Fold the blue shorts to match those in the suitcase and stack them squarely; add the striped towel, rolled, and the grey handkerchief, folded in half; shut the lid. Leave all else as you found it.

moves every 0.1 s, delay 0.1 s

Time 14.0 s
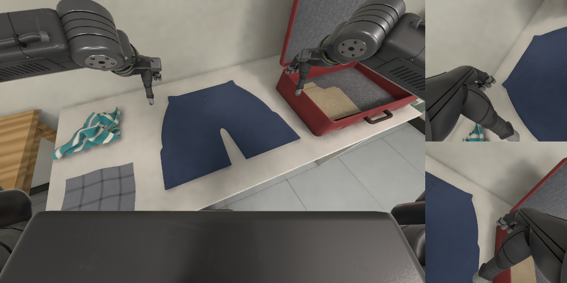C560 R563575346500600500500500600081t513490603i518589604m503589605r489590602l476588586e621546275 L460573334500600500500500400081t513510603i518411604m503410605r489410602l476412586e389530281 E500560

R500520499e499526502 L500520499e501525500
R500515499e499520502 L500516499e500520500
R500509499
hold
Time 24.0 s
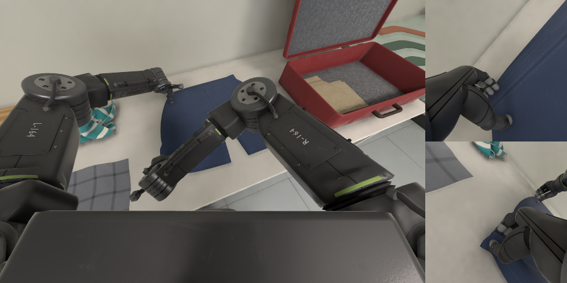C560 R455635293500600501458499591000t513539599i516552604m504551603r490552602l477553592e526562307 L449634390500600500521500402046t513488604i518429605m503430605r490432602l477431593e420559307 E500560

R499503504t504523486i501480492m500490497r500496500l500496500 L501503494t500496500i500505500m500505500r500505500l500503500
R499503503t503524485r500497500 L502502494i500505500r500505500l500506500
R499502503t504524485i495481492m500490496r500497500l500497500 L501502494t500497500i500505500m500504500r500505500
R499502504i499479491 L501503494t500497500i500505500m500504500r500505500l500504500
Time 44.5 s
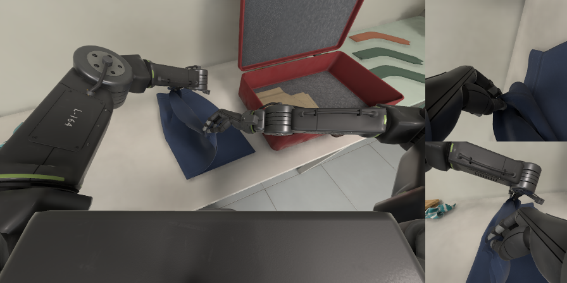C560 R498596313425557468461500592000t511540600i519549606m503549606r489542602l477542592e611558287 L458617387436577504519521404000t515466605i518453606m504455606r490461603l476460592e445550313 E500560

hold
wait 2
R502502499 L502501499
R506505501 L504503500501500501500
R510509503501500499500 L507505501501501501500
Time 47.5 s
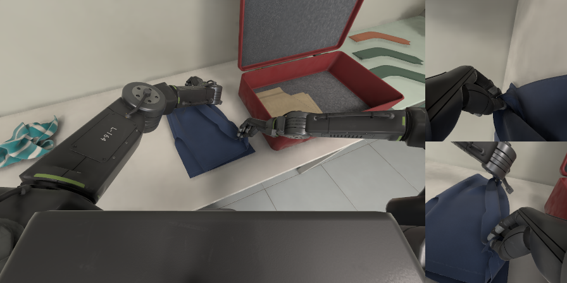C560 R530624326449584480463500593000t512540601i519548605m505549606r489544604l477542592e617550281 L475627394435572525501533406000t515465605i518453607m504455606r490461603l476460592e459568310 E500560

hold
hold
hold
hold
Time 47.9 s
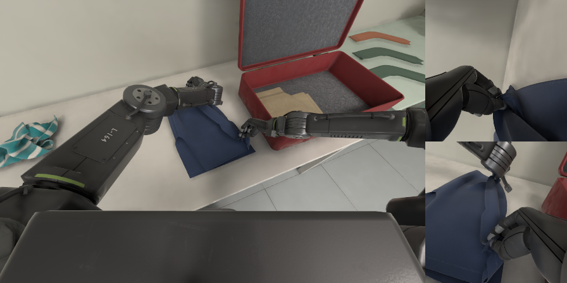C560 R531625327452586481463499593000t512540601i519548605m505549606r489541603l477542592e617550281 L475627395435572526500534406000t515465605i518453607m504455606r490461603l476460592e459569309 E500560

R495494497499500501500r501495498 L495496497
R490488495499500502500 L491493496
R483480493498500504500r501496498 L487489494499499499500
R478474491497500506500r501497498e497492505 L483486492498498499500
R475471490497500507500e496491506 L481484491497497499500
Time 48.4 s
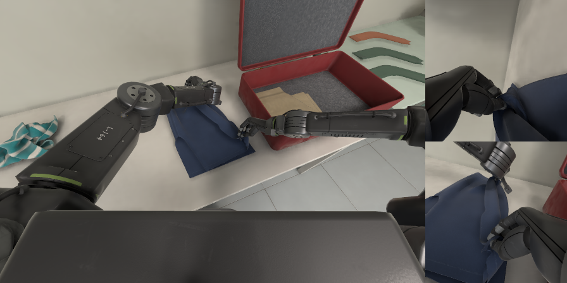C560 R529622326450585480463500593000t512540601i519548605m505549606r489541603l477542592e617549281 L474626394436572526500534406000t515465605i518453607m504455606r490461603l476460592e455567310 E500560

R473470489497500507500r501496498 L480483491497496499500
R473470489497500507500r501495498 L481484491497496499500
R472470488496500508500 L481483492497497499500
R472470489497499508500r501497498 L481483492497497499500
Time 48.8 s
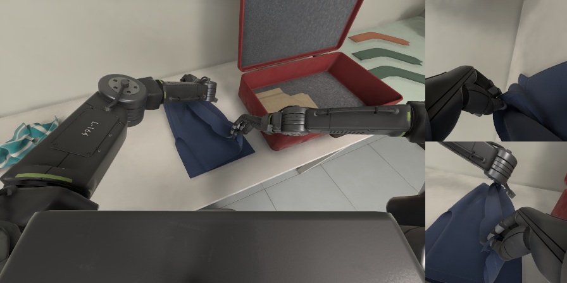C560 R521614323444580477463500593000t512540601i519548605m505549606r489540602l477542592e616548282 L468622391435573521504531405000t515465605i518453607m504455606r490461603l476460592e448563311 E500560

R472470489497499507500r501498499 L480483492497497499500
R472470488498498507500 L481484492497497499500e482483501
R472470488499498507500r501497498 L481484492497496499500e486480501
R472470488500498506500 L482484492498496499500e489477501
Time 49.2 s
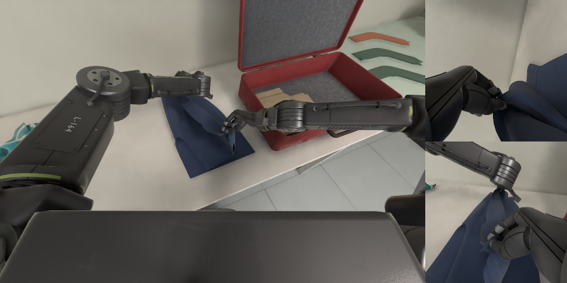C560 R512604320438574474462500592000t512540601i519548605m505549606r490539601l477542592e614547284 L462617389436575517507528404000t515465605i518453607m504455606r490461603l476460592e441558312 E500560

R472470488500498506500 L482484492498496499500e491478501
R472471488500498506500r500498499 L482484493498496499500e491478500
R472471488500498506500 L482484493498497499500e491478499
R471472487499498506500 L482484493498497499500e490479498
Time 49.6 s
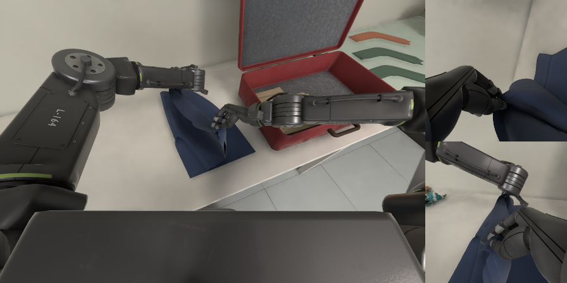C560 R503594316434570473460498592000t512540601i519548605m505549606r490538601l477542592e612546287 L457612387436576513511526404000t515465605i518453607m504455606r490461603l476460592e437550312 E500560

R471472487499498506500 L482485492498497499500e490481498
R470473487500497506500 L481485492498497499500e490483498
R470473487500497506500 L481485492498497500500e488484496
R469473486500497506500 L481485491498497500500e488485496
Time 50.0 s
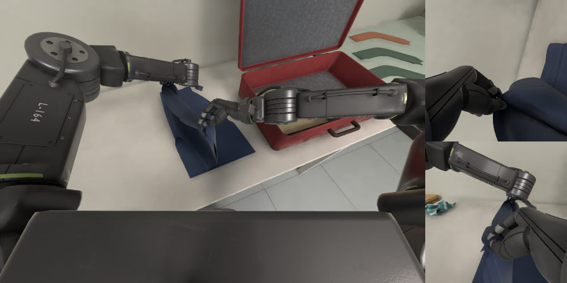C560 R494585312431566471458496591000t512540601i519548605m505549606r490538601l477542592e607546292 L451607384437577510514524404000t515465605i518453607m504455606r490461603l476460592e433543311 E500560

R469473486499497506500 L481485491e486486495
R468474486499497506500 L480485491499498500500e487485495
R467476486500497505500 L480485491499498500500e486486494
R466479485500498505500 L480486491e486485493
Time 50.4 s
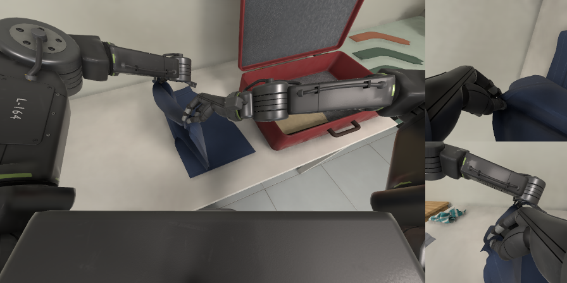C560 R484577308428561468455494589000t512540601i519548605m505549606r490538601l477542592e601546297 L445603382436577507517522404000t515465605i518453607m504455606r490461603l476460592e428538309 E500560

R466482485500498504500 L480486491499498500500
R465486484500498503500e467504520 L480488491
R464489484500498502500e463502519 L480488491
R466491485e464503518 L481490492
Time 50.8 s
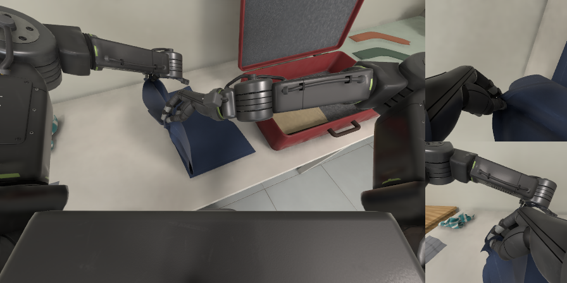C560 R473571304426558466453492588000t512540601i519548605m505549606r490538601l477542592e591546304 L439599379436577505519522404000t515465605i518453607m504455606r490461603l476460592e423533307 E500560

R469493486500499501500e465502514 L483492492
R474495488e472503512 L487493494
R481497491e478503508 L490495495
R489498494e486502504
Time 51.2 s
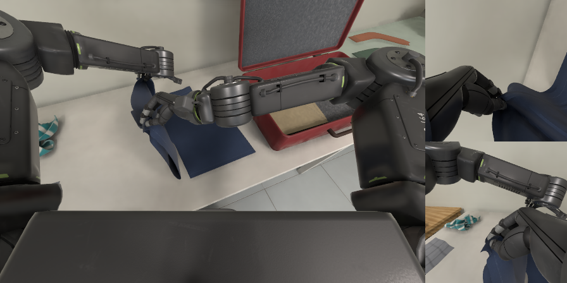C560 R463569299426558464452492587000t512540601i519548605m505549606r490538601l477542592e581547309 L434596377436577505519521404000t515466605i518453607m504455606r490461603l476460592e418531304 E500560

R495499496e493502502
Re499501501
hold
hold
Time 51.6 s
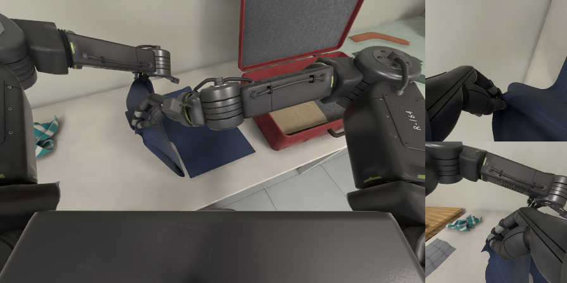C560 R460568298426557464452492587000t512540601i519548605m505549606r490538601l477542592e577548310 L432596376436577504519521404000t515466605i518453607m504455606r490461603l476460592e417530303 E500560

hold
hold
hold
L501498499
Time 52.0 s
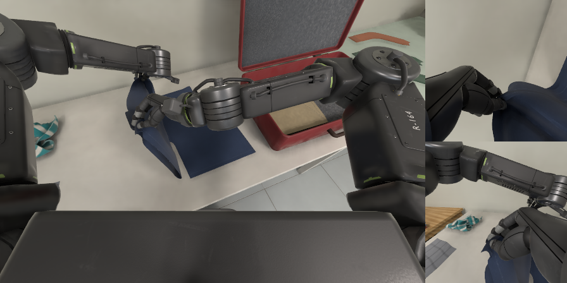C560 R460568298426557464452492587000t512540601i519548605m505549606r490538601l477542592e577548310 L432596376436577504519521404000t515466605i518453607m504455606r490461603l476460592e417530304 E500560

R502499499 L502498499
hold
hold
R501500499
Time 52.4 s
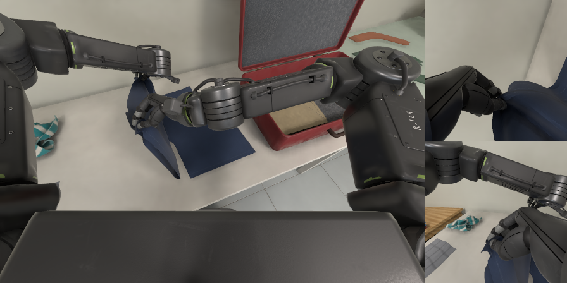C560 R460568298426557464452492587000t512540601i519548605m505549606r490538601l477542592e577548310 L432596377436577504519521404000t515466605i518453607m504455606r490461603l476460592e417530304 E500560

hold
hold
hold
hold
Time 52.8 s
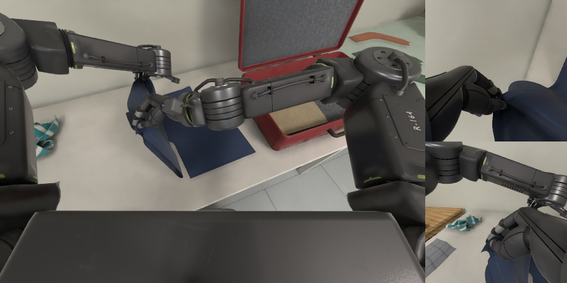C560 R460569298426557464452492587000t512540601i519548605m505549606r490538601l477542592e577548310 L432596377436577504519521404000t515466605i518453607m504455606r490461603l476460592e417530304 E500560

hold
hold
R502505498 L501501499
R504511498500499501500 L503502499
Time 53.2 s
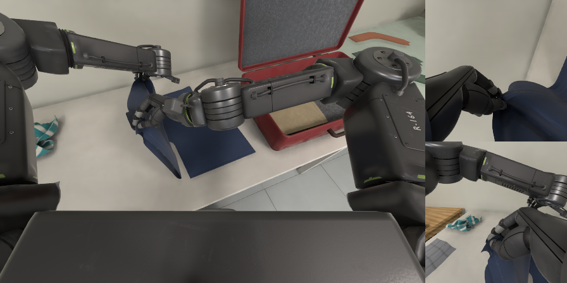C560 R460569298426557464452492587000t512540601i519548605m505549606r490538601l477542592e577548310 L432596377436577504519521404000t515466605i518453607m504455606r490461603l476460592e417530304 E500560

R507516499 L506504500
R510517501 L508506501499499500500
R515515503500500501500 L510508502
R520511505499501502500 L513508503
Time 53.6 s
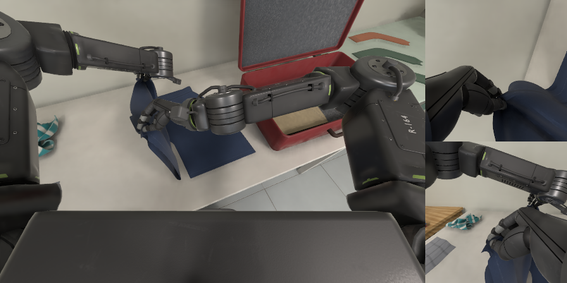C560 R462573298426557464451492587000t512540601i519548605m505549606r490538600l477542592e579552309 L434597377436577504519521404000t515466605i518453607m504455606r490461603l476460592e418531304 E500560

R525507507498502502500 L515509504
R528505509497502502500e531502485 L516510505
R528505509497502502500e531499484 L517511505
R527506509e530498484 L517511505
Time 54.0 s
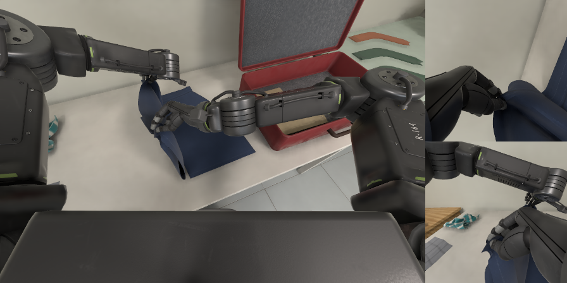C560 R469576301424555464453492588000t512540601i519548605m505549606r490538600l477542592e588555305 L438600378436577503520520404000t515466605i518453607m504455606r490461603l476460592e423534307 E500560

R525509509498502501500e526497485 L517511505
R524511509498502500500e524500485 L517512505501501499500
R523513509498502499500e520499486 L516512505
R522515508498502499500e519501486 L516512505
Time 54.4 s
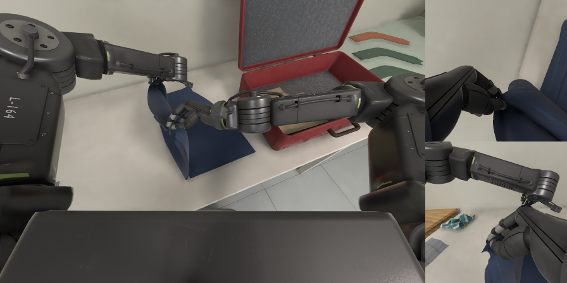C560 R477578304423553464455494589000t512540601i519548605m505549606r490538600l477542592e596555300 L443604380436577503520520404000t515466605i518453607m504455606r490461603l476460592e428537309 E500560

R521516508498502499500e517499487 L515513505500500500500
R521517508e515499487 L515513505
R520517508499502498500e515499488 L514513504
R520518507 L514512504
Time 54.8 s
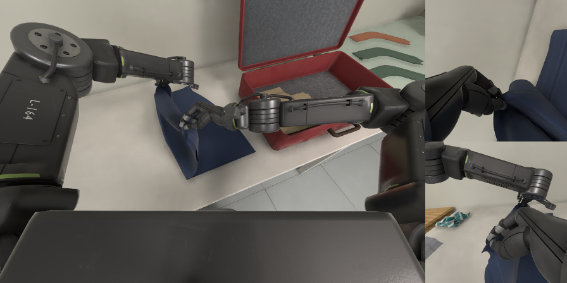C560 R484583307423553465457496590000t512540601i519548605m505549606r490538600l477542592e602555296 L448608382437577503520520404000t515466605i518453607m504455606r490461603l476460592e433541311 E500560

R519518507500502497500 L513512503500500501500
R519519507500501497500 L512512503
R519519507500501497500 L512512503
R518519506500501497500 L511512503
